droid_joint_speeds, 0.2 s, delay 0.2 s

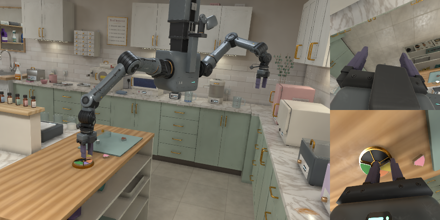R joints 119 65 120 81 34 21 108, 72 -754 924, -1 2 -100, -16 99 2, 32. L joints -7 134 5 107 -70 40 120, 400 472 1279, 0 0 -100, 0 -100 0, 94. Torso joints 609. Base. Camera 1268 -1430 1506, -67 70 -23, 71 70 8

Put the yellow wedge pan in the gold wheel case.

[-0.06, 0.06, 0.10, -0.10, -0.05, 0.13, -0.02, 0.99, 0.00, 0.00, 0.00, 0.00, 0.00, 0.00, 0.00, 0.00, 0.000, 0.000, 0.000, 0.00]
